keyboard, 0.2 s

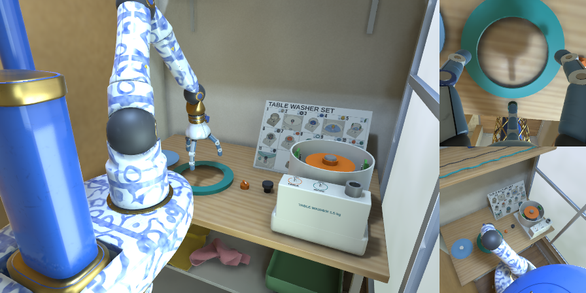R -75 463 991, 4 99 13, 66 7 -75, 138, tips 0 -77 147, 67 38 147, -66 39 147. Base. Camera 569, 0 39 92, 100 0 0

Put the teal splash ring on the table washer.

> thumb 0 -2 0 index 2 1 -1 middle -2 1 -1
